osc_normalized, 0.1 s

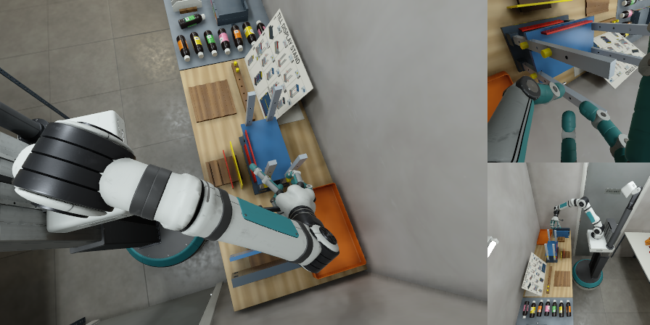R 614 -143 362, 15 66 -74, 85 29 44, 27, tips 0 -22 147, 113 -37 129, 13 18 146, -12 17 146, -113 -37 129. Base. Camera 433 -253 1026, 11 29 -95, 96 -26 3

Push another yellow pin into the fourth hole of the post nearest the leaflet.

[0.051, 0.084, 0.111, -0.046, -0.066, 0.086, 0.66, 0.000, 0.000, 0.000, 0.000, 0.000, 0.000, 0.000, 0.000, 0.000, 0.000, 0.000, 0.000, 0.000, 0.000, 0.000, 0.000, 0.000, 0.000]
